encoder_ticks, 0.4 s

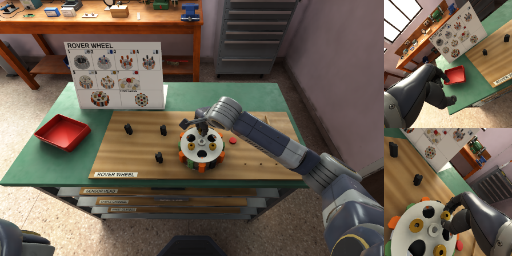R joints 28 53 -77 97 29 -77 42, 517 -37 98, 0 -1 -100, 96 29 0, 19, tips 16 30 124, 24 64 125, 6 63 125, -10 40 60, -21 40 54. L joints 94 69 -41 99 77 -102 -10, 358 499 303, 0 0 -100, -100 0 0, 25, tips 15 -19 125, 15 -75 126, 6 -44 75, -10 -40 66, -21 -39 59. Torso joints 603. Base. Head 0 52. Camera 108 1 637, 61 0 -79, 0 -100 0
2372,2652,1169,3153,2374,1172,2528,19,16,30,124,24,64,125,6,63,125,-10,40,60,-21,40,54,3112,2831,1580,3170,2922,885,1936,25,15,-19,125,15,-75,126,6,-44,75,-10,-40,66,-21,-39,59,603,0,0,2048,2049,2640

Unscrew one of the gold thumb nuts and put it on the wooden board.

2431,2724,1175,3024,2836,1321,1838,3,16,51,117,22,53,121,6,51,120,-10,41,57,-21,41,52,3113,2830,1580,3171,2922,885,1935,25,15,-19,125,15,-75,126,6,-44,75,-10,-40,66,-21,-39,59,604,0,0,2048,2050,2639
